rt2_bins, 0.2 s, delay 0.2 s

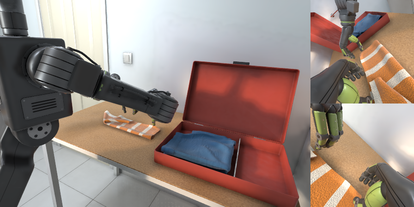R 608 -88 54, 5 2 -100, 94 35 6, 40, tips 15 19 124, 21 74 126, 4 75 125, -13 75 122, -28 77 109. L 570 92 76, 2 -9 -100, -21 97 -9, 53, tips 15 -13 124, 21 -81 125, 4 -81 126, -13 -82 122, -28 -84 109. Base. Camera -167 -682 501, 75 58 -33, 62 -78 4

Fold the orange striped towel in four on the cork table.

0 130 126 121 127 132 116 147 128 128 128 128 128 128 128 128 128 128 128 128 128 128 128 129 115 116 132 129 128 140 128 125 128 128 131 128 128 131 128 128 131 128 128 131 128 128 128 128
